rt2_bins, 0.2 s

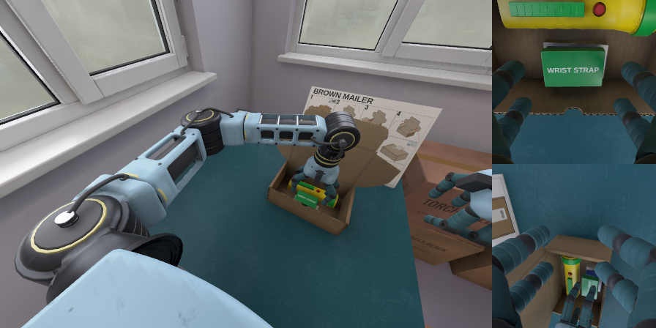R 469 -185 240, 34 2 -94, -94 -6 -34, 39, tips 19 -27 131, 19 28 131, -19 27 131, -19 -28 131. L 479 48 104, 1 -1 -100, 6 -100 1, 79, tips 19 47 131, 19 -48 131, -19 -48 131, -19 46 132. Base. Head 35 46. Camera 120 45 533, 57 40 -72, 57 -82 0

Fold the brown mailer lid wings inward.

0 128 128 128 128 128 128 166 128 128 128 128 128 128 128 128 128 128 128 128 128 128 130 129 129 126 71 128 128 128 128 129 128 128 129 128 128 128 128 128 128 128 128 128
